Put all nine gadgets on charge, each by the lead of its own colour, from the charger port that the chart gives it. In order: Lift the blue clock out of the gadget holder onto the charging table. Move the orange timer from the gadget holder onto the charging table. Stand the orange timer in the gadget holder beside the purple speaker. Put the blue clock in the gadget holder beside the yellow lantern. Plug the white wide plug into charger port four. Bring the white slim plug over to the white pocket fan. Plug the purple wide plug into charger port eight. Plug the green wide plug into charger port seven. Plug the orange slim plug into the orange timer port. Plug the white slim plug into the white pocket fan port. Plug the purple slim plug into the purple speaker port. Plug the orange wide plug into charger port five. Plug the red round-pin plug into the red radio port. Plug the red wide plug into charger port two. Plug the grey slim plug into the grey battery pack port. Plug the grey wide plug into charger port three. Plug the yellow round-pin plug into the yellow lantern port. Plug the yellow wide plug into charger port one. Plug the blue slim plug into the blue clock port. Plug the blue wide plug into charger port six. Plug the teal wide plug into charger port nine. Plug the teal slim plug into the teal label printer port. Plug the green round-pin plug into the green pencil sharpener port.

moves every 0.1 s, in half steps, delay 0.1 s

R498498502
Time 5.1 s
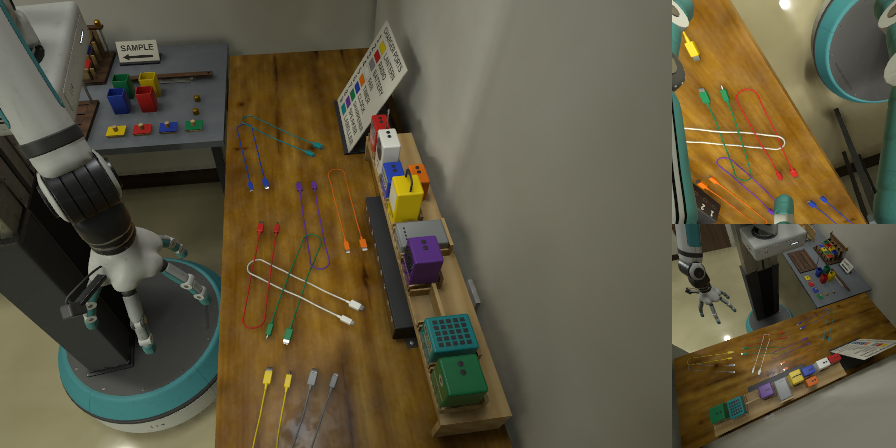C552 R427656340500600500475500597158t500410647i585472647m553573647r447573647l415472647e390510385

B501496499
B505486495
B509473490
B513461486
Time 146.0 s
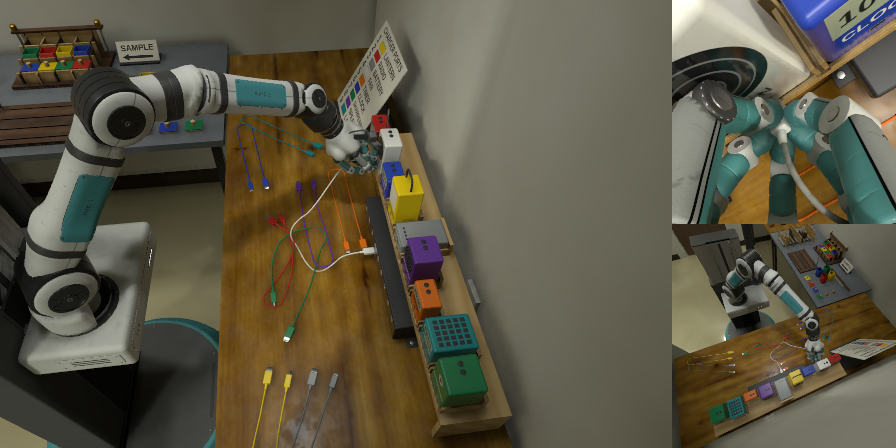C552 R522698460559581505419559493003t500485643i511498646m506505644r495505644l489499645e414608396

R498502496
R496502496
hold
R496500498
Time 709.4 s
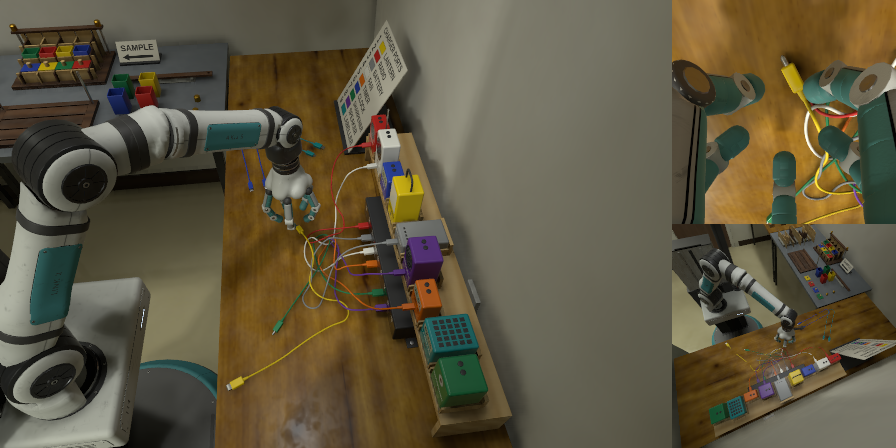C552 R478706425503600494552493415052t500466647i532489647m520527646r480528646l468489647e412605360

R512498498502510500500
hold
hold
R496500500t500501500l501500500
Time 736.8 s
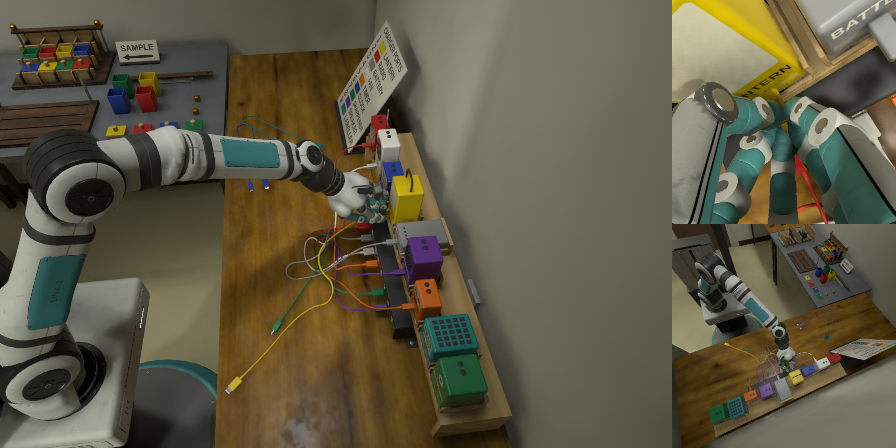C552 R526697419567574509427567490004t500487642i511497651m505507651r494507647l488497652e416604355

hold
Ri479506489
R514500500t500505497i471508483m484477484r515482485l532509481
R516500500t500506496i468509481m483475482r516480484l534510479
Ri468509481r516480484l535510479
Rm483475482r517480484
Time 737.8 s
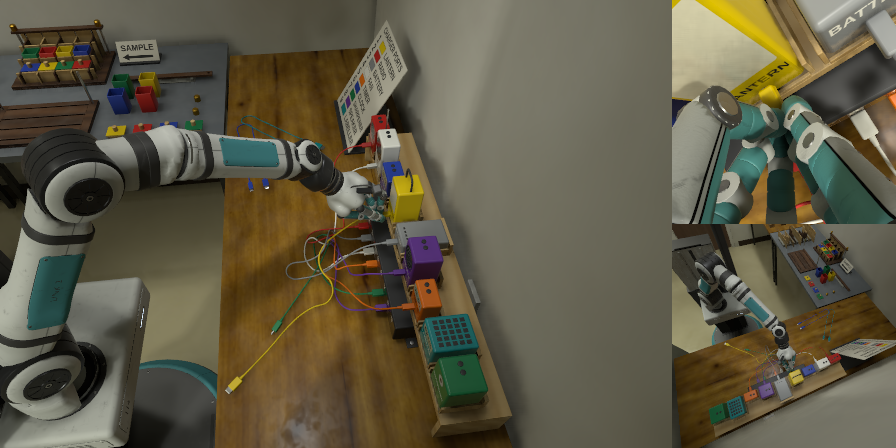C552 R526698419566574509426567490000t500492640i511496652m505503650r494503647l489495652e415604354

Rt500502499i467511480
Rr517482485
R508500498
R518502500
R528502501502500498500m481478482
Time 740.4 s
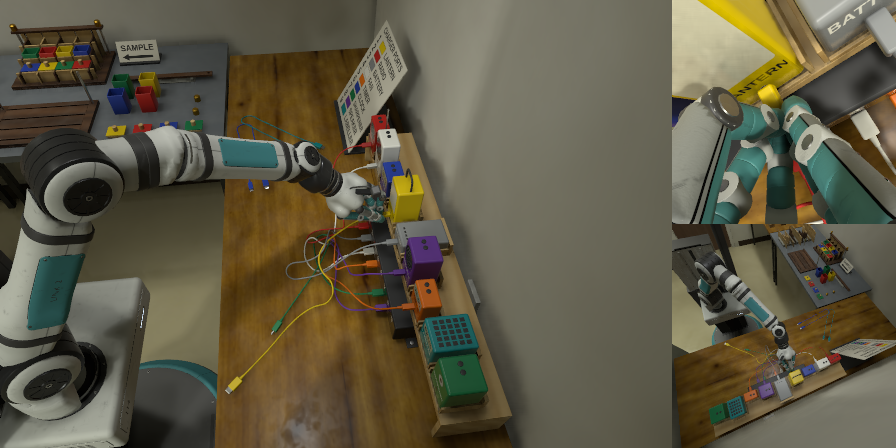C552 R525698419567573509427568490000t500492640i511496652m505503650r495502648l489495652e415604354

R510500498
Rt500500501i472509484m484483486r514486487l529511483
Rt500493503i489503492m497500496r504499494l511505492
Rt500487506i508498497m505511497r494513499l493499497
Rt500487505i513496496m510517499r491516500l487497496
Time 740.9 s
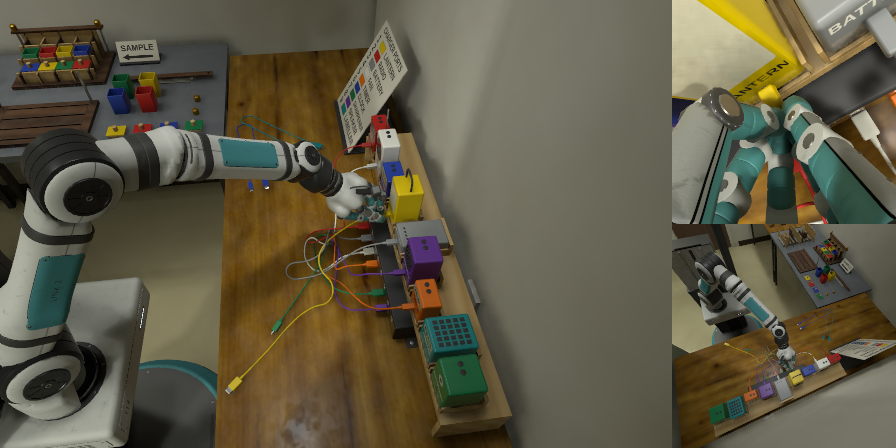C552 R526698419567574509427568490005t500486643i512497651m505506649r493507647l488496651e415604354

Rt500492503i514495496m510515497r492514498l486496496
Ri508496496m507511498r495508499l491497496
Ri502499498m502502498r499502499l498499498
Rt500498501m500500501r500501501
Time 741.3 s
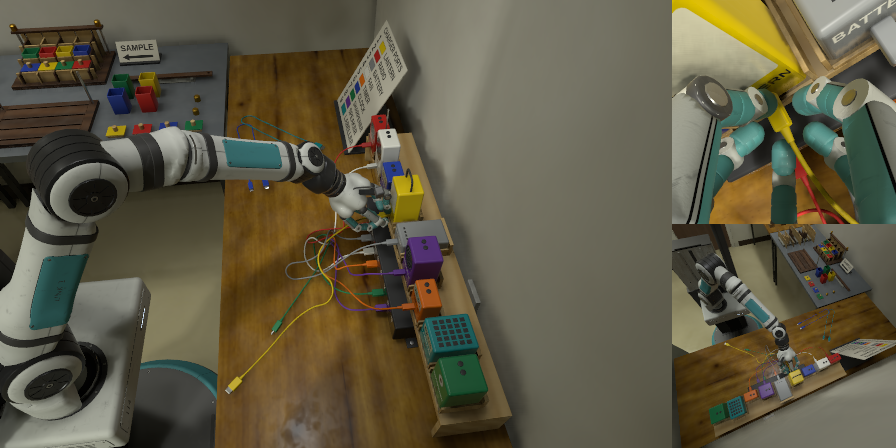C552 R527698419567573509427568490030t500478646i523493646m514520646r486519646l477493646e416604355

R498494498t500498500i500500501r500500501l500500501
R498490498t500498500i501500501m500500501r499501501
R494484498t500498500r499501500
R490478496t500499500
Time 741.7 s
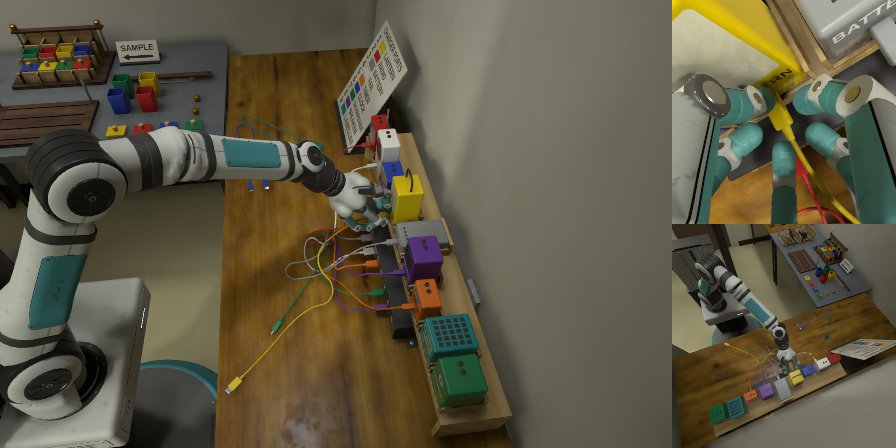C552 R527697419567573509427568490032t500476647i523493647m514519647r486519647l477493647e415604354

R486466496t500497500i503499500m502502500r498502500l497499500
R482456496
R484464498i502499500l498499500
hold
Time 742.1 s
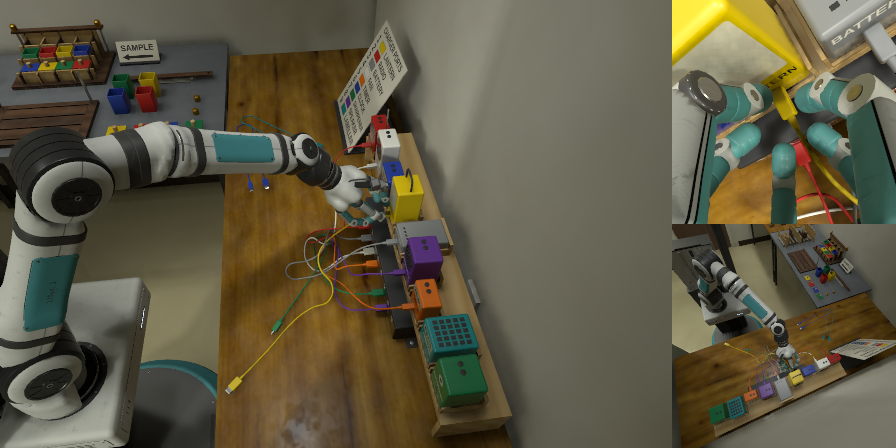C552 R524690418567573509427568490037t500473647i525492647m516521647r484521647l475492647e411601351

hold
R476498495
R446496491
R414496488
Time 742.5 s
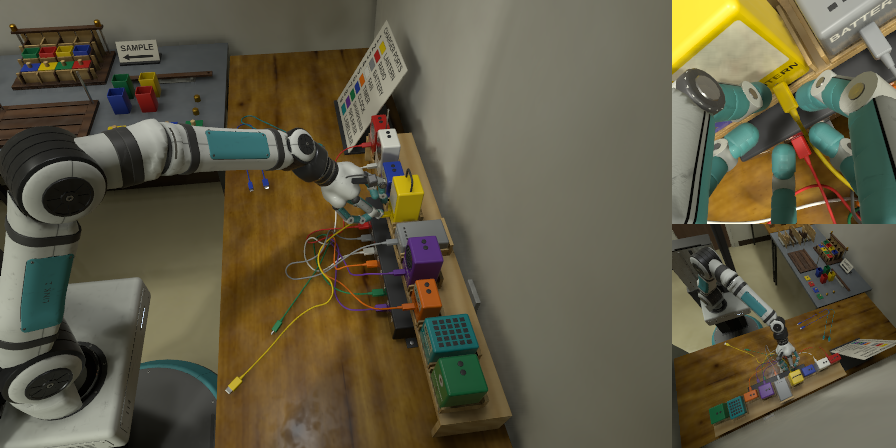C552 R520689418567573509427568490038t500473647i526492647m516521647r484522647l475492647e407599350

R398498485500502500500
R410498486
R436500488500500500500
R466500493
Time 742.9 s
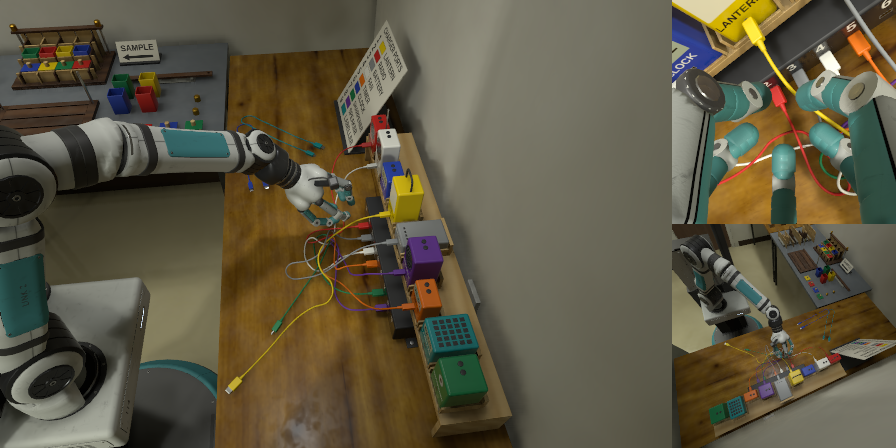C552 R501689415568573509428568491038t500473647i526492647m516521647r484522647l475492647e397594343

hold
hold
hold
R498498498 B500501500
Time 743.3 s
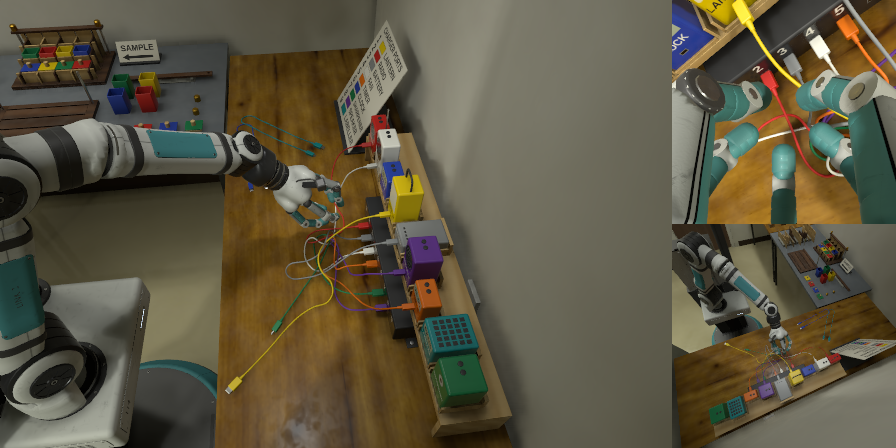C552 R498689415568573509428568490038t500473647i525492647m516521647r484522647l475492647e396594343

B500508500
B500521500
B501536500
B501547501
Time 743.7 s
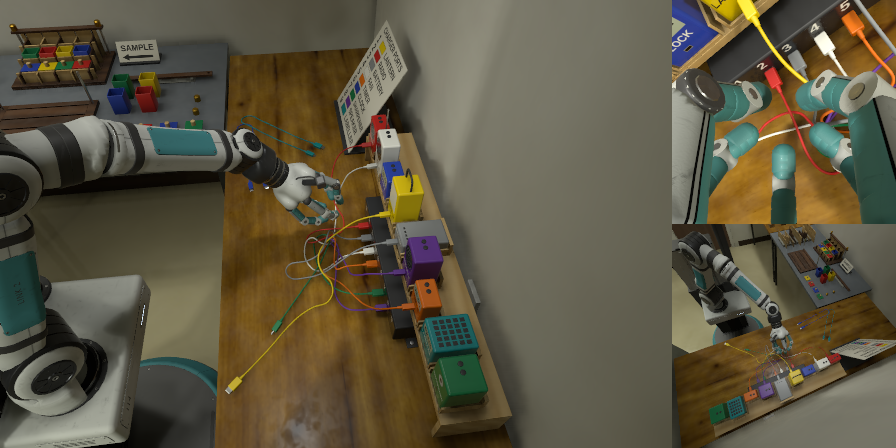C552 R498689420568573509427568491038t500473647i526492647m516521647r484522647l475492647e395594351

B501552501
B501550500
B501544500
B501533500
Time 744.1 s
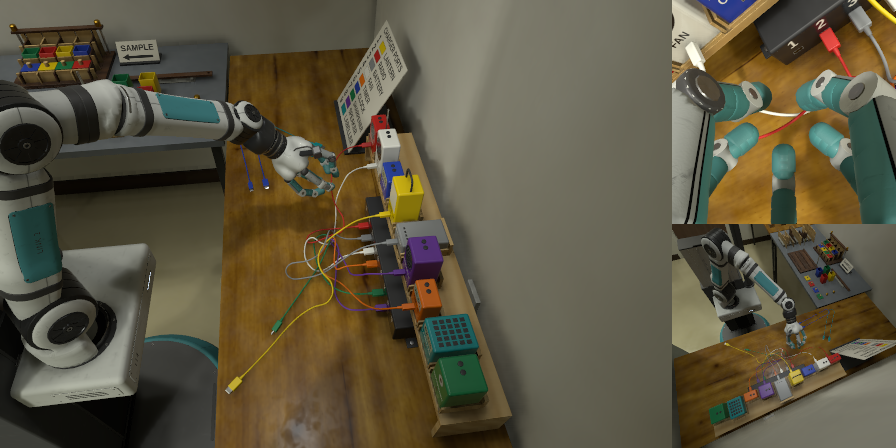C552 R495689443568573509427568490038t500473647i525492647m516521647r484522647l475492647e393594373

B500519500
hold
hold
hold
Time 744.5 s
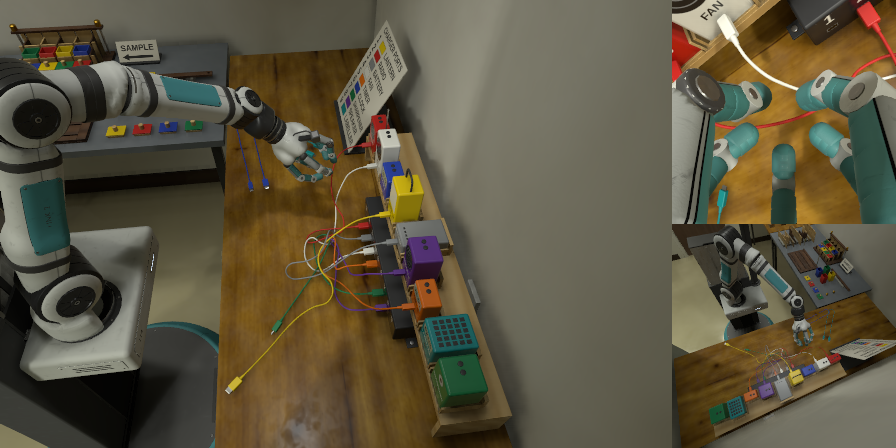C552 R494689450568573509427568490038t500473647i525492647m516521647r484522647l475492647e392593377

hold
hold
hold
hold
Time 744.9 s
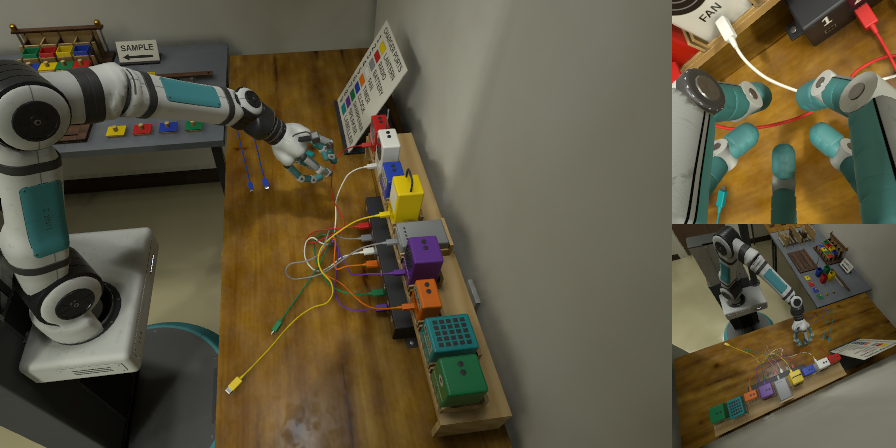C552 R494689450568573509427568490038t500473647i525492647m516521647r484522647l475492647e392594377

R491500472496494498500t500499500i501500500m500501500r500501500l499500500
R479500443488486496500t500496500i504499500m502504500r498504500l496499500
R472500421476470489500t500493500i507498500m504506500r496506500l493498500
R470502413466454483500
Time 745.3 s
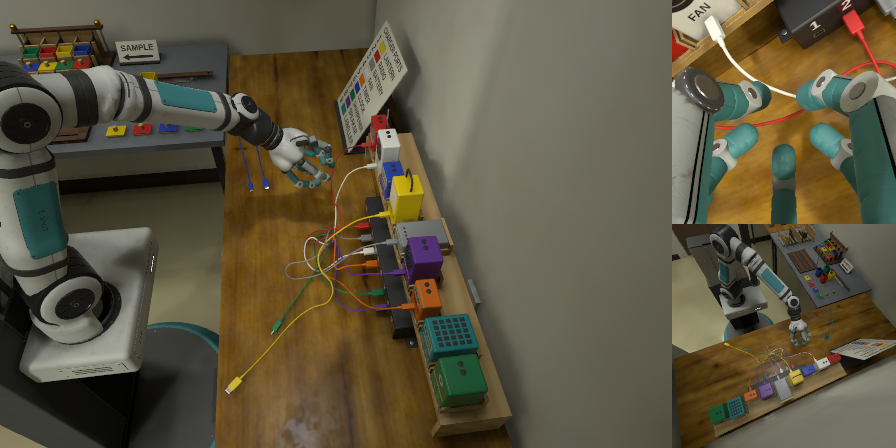C552 R492689442569572510430569480042t500470647i527491647m517523647r483524647l473491647e387591370

R474504415460446483500
R482504424458446483500
R496504436458448483500
R507504444456448483500
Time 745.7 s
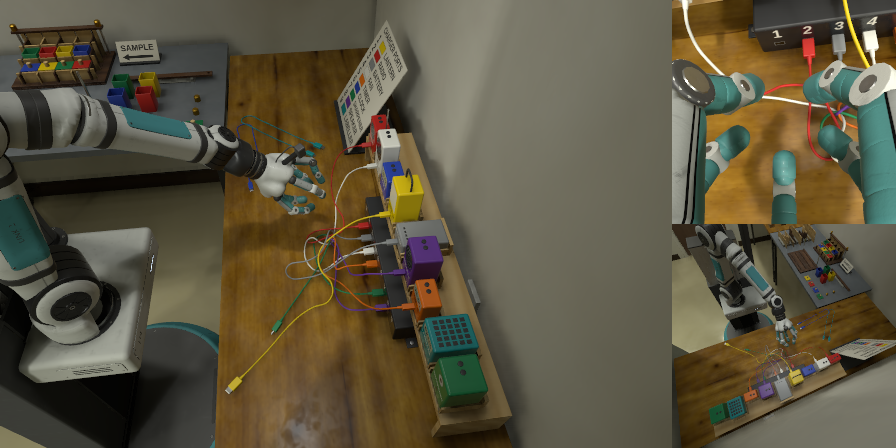C552 R487690423573566519461562432052t500466647i532490647m520527647r480528647l468490647e377589360

R515504448456448485500
R521502451456450487500
R523502453456450489500
R523502453456450489500
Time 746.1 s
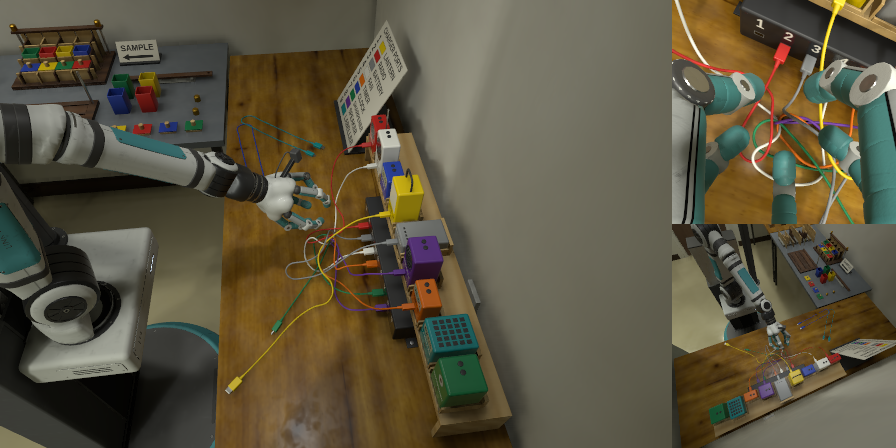C552 R491691414571566524494540409052t500466647i532490647m520527647r480528647l468490647e376589358

R519500452458454487500
R515500452460456487500
R513502448462456485500
R511502442460454483500
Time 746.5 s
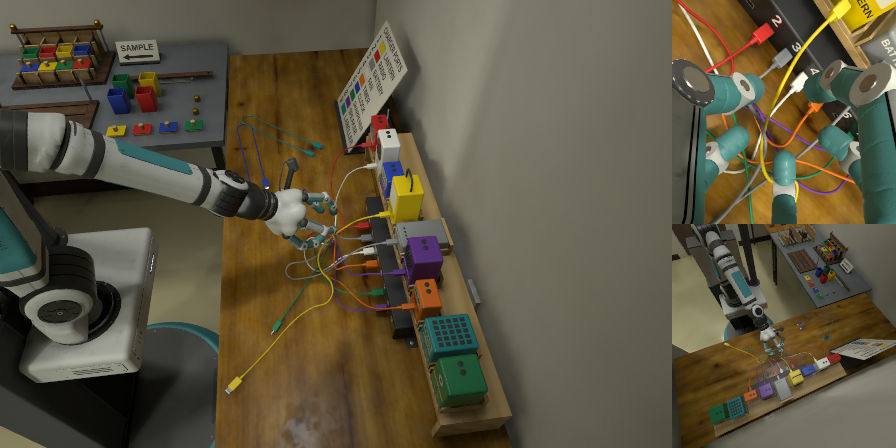C552 R495692404568567529531509405052t500466647i533490647m520527647r480528647l468490647e375589358

R504502438458450481500
R498502432456446481500
R494502428456446483500
R488504426454448487500
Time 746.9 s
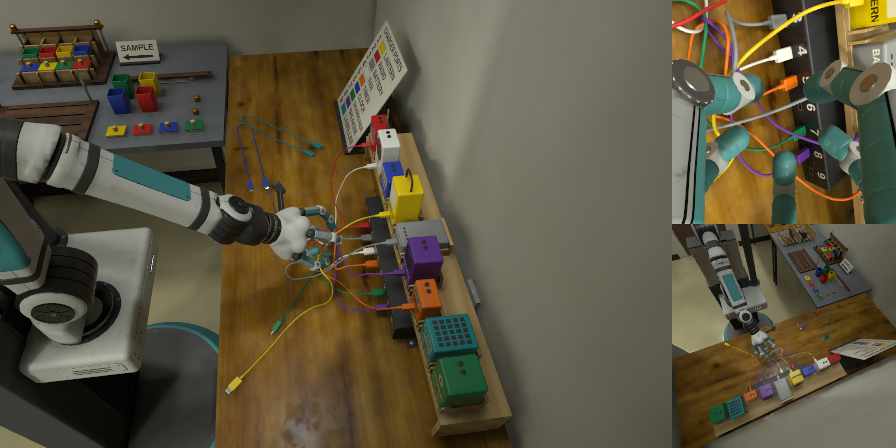C552 R496692391565568533562476426052t500466647i533490647m520527647r480528647l468490647e373589357

R484502426454448489500
R484502426454448493500
R484502424454448495500
R482502422454448497500
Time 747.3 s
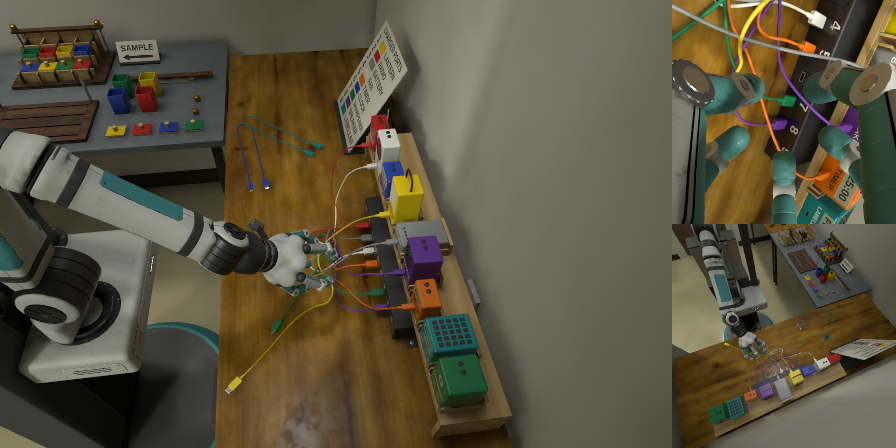C552 R492693373556576533583450474052t500466647i533490647m520527647r480528647l468490647e372589357

R476502419454448501500
R472502417454448505500
R464502415456448509500
R454504413456448511500
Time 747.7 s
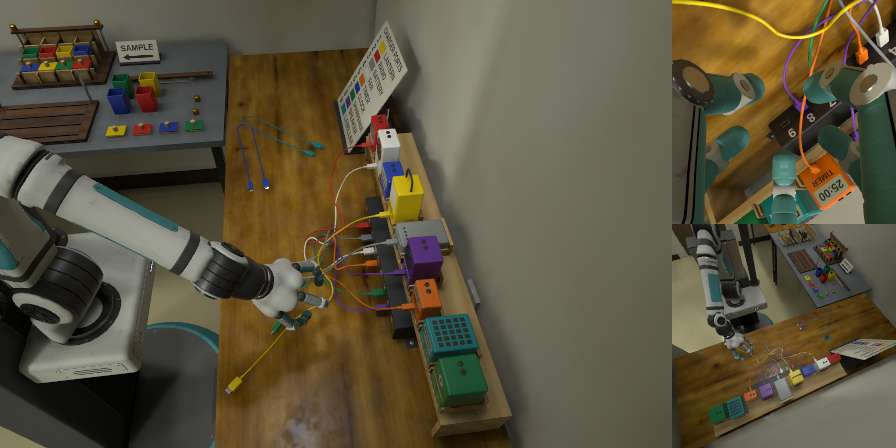C552 R486694357544585527584450520052t500466647i533490647m520527647r480528647l468490647e372589358

R430506420458452515500
R406508432464458517500
R395518441469460523500
R397534449473460529500
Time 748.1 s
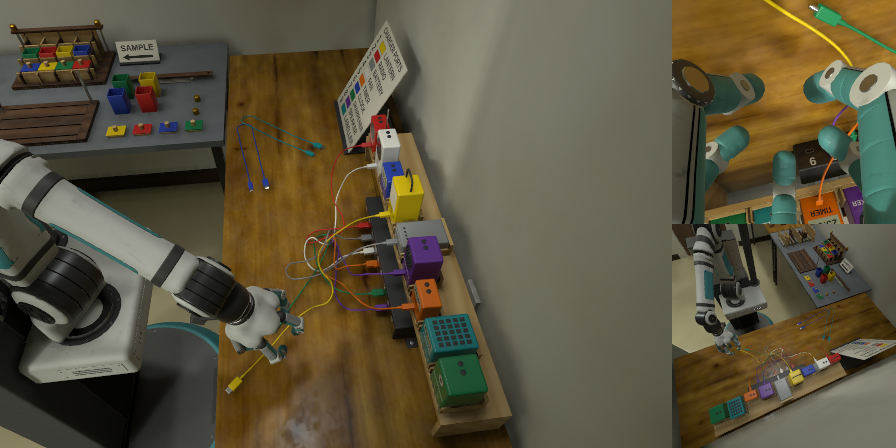C552 R468696340527595514574470560052t500466647i533490647m520527647r480528647l468490647e365590360

R427544460479466529500
R465544471487474524500
R488532484496486516500
R498512494498494508500
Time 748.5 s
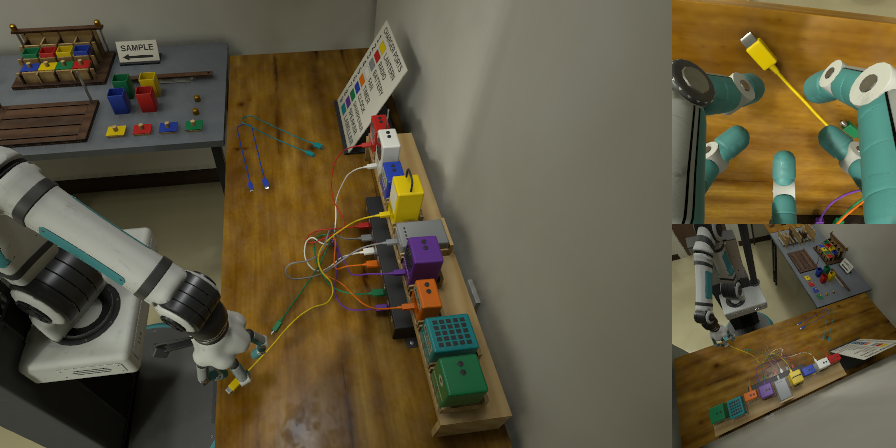C552 R455705332506600506562491578052t500466647i533490647m520527647r480528647l468490647e371589358

R500500500
hold
hold
hold
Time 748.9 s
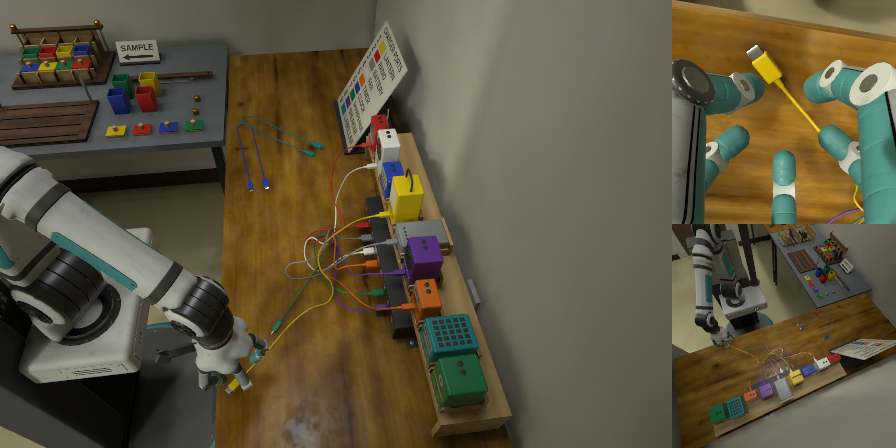C552 R455706332504600505561493579052t500466647i533490647m520527647r480528647l468490647e371589358

hold
R500500500
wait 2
R500480498
R500458498
R500448500
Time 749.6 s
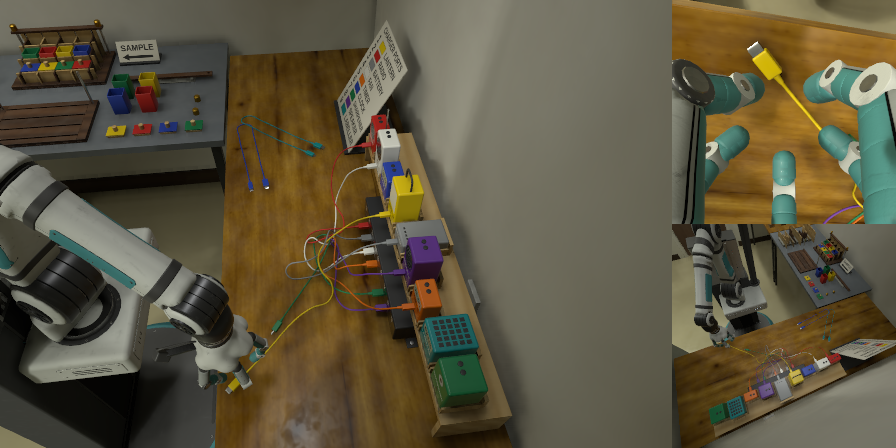C552 R455700332504600505561493579052t500466647i533490647m520527647r480528647l468490647e369589359

R500452500
R500470500
hold
hold
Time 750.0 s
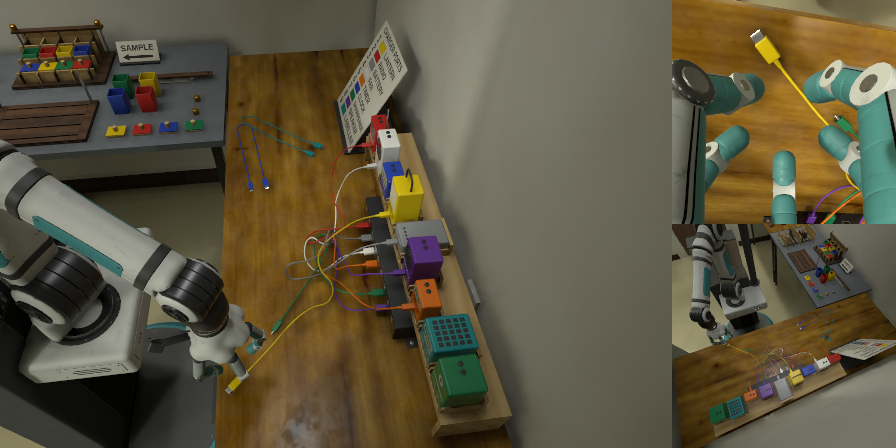C552 R455695332504600505561493579052t500466647i533490647m520527647r480528647l468490647e365590360

R500500498
hold
B499506500
B497512500
B497514500
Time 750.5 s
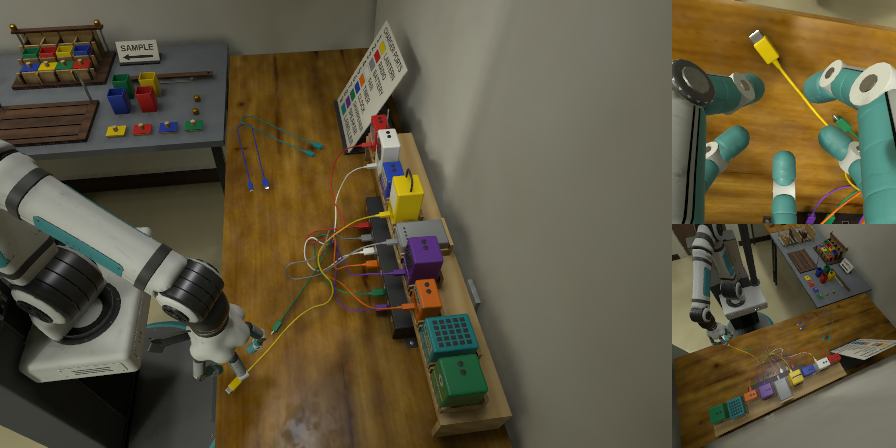C552 R454695334504600506561493579052t500466647i533490647m520527647r480528647l468490647e365590363

hold
hold
hold
hold
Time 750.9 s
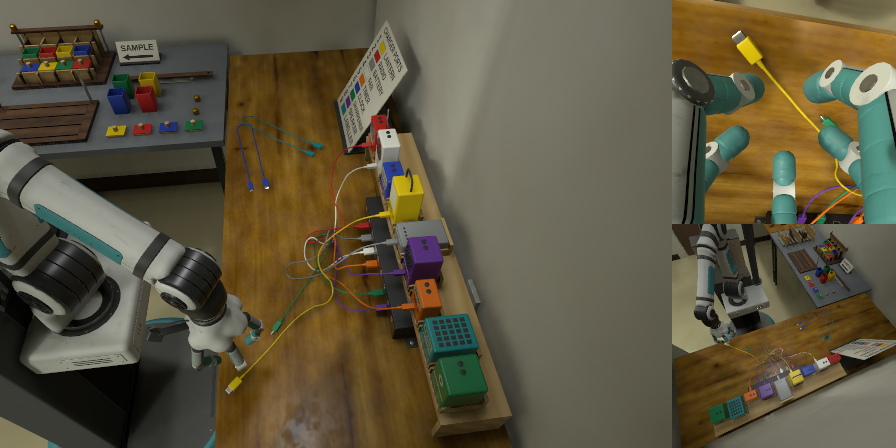C552 R453695336504600506561493579052t500466647i533490647m520527647r480528647l468490647e364590364

hold
R500502498
R500520488500502500500
R503540480
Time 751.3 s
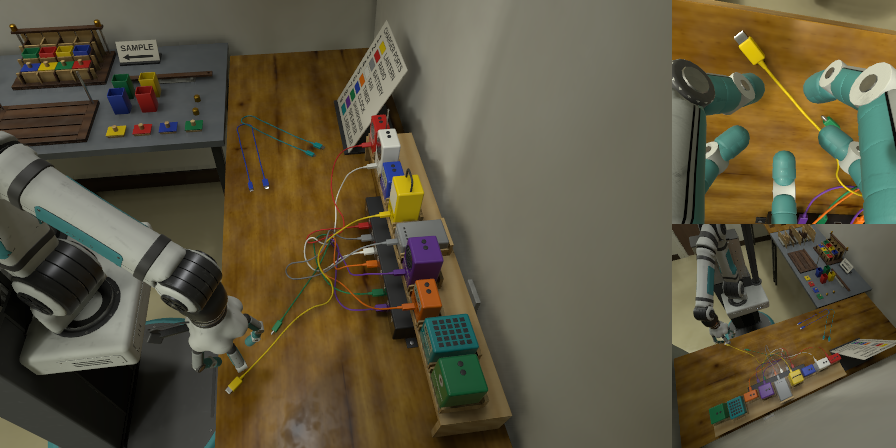C552 R453697335504600505561493579052t500466647i533490647m520527647r480528647l468490647e366589364

R503548476500502500500
R503544476500504500500
R500526484
R500508494
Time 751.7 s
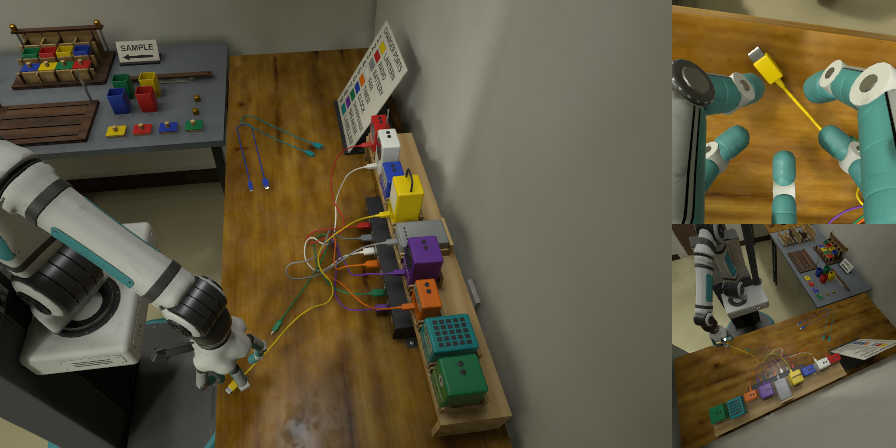C552 R454706331504600506563493577052t500466647i533490647m520527647r480528647l468490647e372589361

hold
hold
R502524500494500504500t500503500i497501500m498498500r502497500l503501500
R502546502488500508500t500507498i491503497m494492497r506492497l509503497
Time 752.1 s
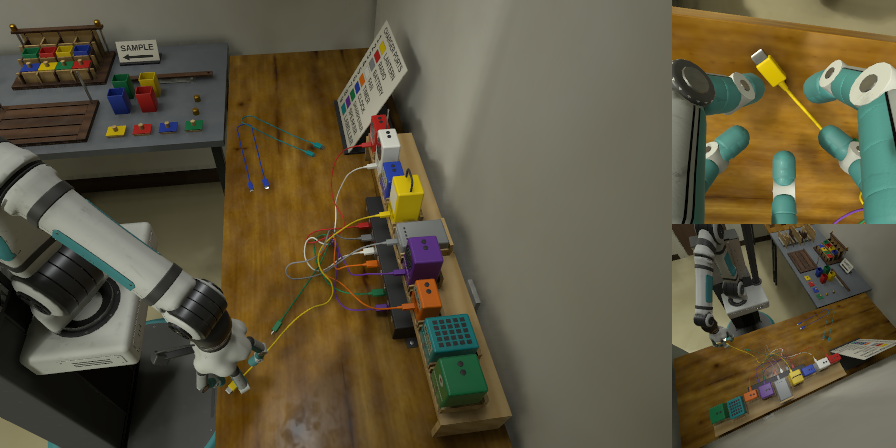C552 R454708331503600504563495578051t500466647i532490647m520527647r480527647l468490647e374589361

R502548502492500506500t500501500i499500500m499498500r501498500l502500500
R502538500t500504499i495501498m497495498r503495498l505502498
R500530498500500500500t500499501i502499501m502502501r498502501l498499501
R498522500
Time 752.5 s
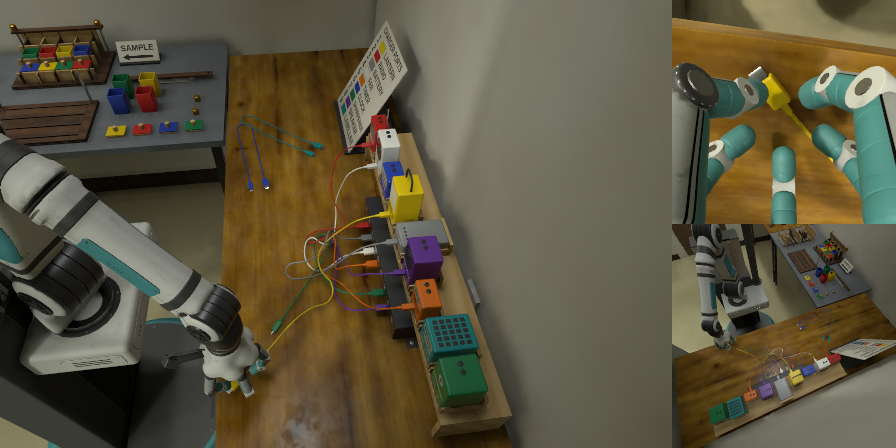C552 R455717331500600500563500578041t500471646i527491645m517522646r484522646l473491645e381590358

R498516500
R500512500
R500510498
R498508498
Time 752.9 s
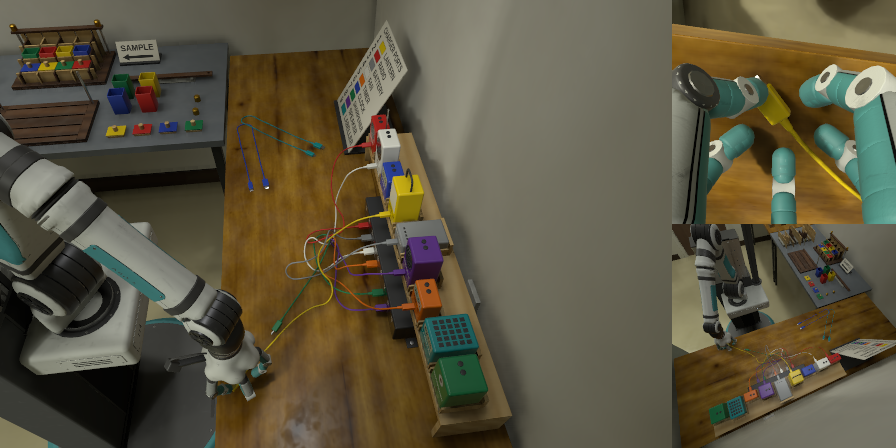C552 R454720331500600500563500578045t500469647i529490646m518525647r482525647l471490646e383590357

R500510500
R500512502
R500512502t500499501
hold
